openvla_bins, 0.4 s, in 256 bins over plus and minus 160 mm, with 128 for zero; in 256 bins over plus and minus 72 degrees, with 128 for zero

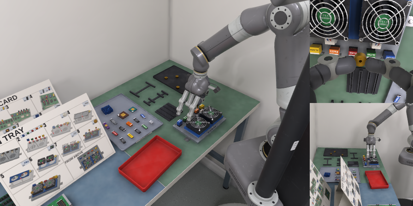R 196 13 1198, 0 77 64, -68 47 -56, 12, tips 0 -20 158, 30 95 176, 0 15 161, -30 94 176. Base. Camera 885, -3 -78 -63

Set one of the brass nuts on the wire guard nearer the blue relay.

132 174 79 127 108 112 0 128 128 128 128 128 128 128 128 128 128 128 128 128 128 128
